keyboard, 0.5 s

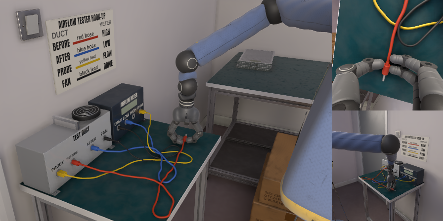R 87 682 1154, -1 100 5, -100 -2 6, 11, tips 0 -19 159, 15 14 160, -15 15 161. Camera 685, 1 42 91, 100 -1 0

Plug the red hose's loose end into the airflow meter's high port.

> x2 thumb 0 -2 0 index 0 -6 0 middle 0 2 0
